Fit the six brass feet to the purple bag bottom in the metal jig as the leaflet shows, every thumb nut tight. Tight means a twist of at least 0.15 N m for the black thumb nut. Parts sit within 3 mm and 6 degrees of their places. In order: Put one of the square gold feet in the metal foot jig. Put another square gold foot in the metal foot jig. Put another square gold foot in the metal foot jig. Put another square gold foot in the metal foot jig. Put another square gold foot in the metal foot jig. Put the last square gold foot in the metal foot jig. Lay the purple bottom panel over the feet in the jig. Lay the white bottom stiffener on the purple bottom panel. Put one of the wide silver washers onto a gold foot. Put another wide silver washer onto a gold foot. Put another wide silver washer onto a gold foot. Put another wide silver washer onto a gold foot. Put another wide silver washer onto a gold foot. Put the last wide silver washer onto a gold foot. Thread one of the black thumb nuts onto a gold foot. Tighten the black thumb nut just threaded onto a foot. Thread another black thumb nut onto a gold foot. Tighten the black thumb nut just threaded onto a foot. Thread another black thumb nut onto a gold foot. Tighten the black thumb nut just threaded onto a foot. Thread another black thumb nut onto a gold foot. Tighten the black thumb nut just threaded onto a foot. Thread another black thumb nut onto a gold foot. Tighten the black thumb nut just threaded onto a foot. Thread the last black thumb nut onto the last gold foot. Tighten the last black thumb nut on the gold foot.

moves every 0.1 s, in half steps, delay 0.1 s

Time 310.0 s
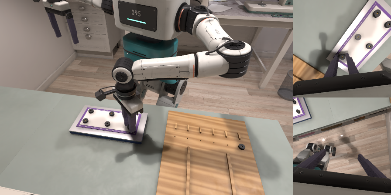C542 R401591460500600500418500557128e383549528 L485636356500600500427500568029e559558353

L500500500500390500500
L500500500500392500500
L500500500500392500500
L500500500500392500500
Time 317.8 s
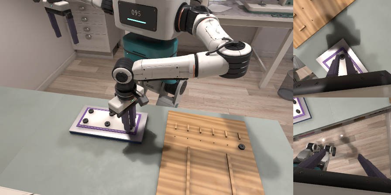C542 R401591460500600500418500557128e383549528 L485636356500600500437500422021e560558353

hold
L500500500500546500500
L500500500500592500500
L500500500500606500500
Re500502500 L500500500500608500500e498494500
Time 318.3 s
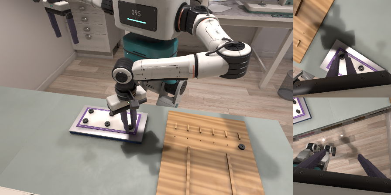C542 R401591460500600500418500557128e383549528 L485636356500600500406500466021e559558353

L500500500500610500500
L500500500500610500500
L500500500500608500500
L500500500500608500500
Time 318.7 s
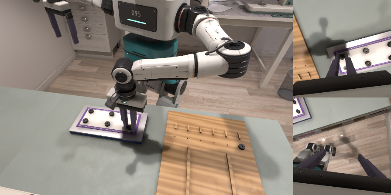C542 R401591460500600500418500557128e383549528 L485636356500600500412500548021e559558353

L500500500500608500500
L500500500500608500500e502496500
L500500500500608500500
L500500500500610500500
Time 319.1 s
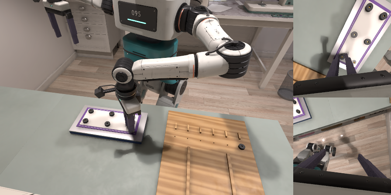C542 R401591460500600500418500557128e383549528 L485636356500600500476500597021e559558353

L500500500500610500500
L500500500500608500500e498496500
L500500500500608498500
L500500500500606500500
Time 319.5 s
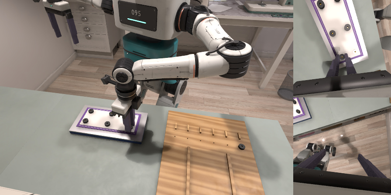C542 R401590459500600500418500557128e383548528 L485636356500600500547500588021e560558353

L500500500500588500500
L500500500500570500500
L500500500500562500500
L500500500500562500500
